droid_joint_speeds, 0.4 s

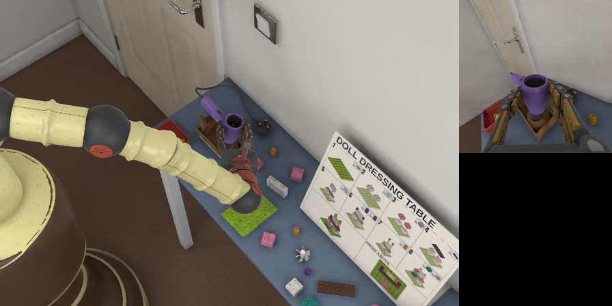R joints 59 37 58 46 73 82 53, 571 -385 920, 74 61 -28, 56 -79 -25, 56. Torso joints 252. Base. Camera -242 -983 2392, 42 32 -85, 54 -84 -5

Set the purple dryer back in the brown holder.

[0.00, -0.14, 0.13, 0.06, 0.06, -0.09, -0.35, 0.64, 0.000, 0.000, 0.000, 0.000]
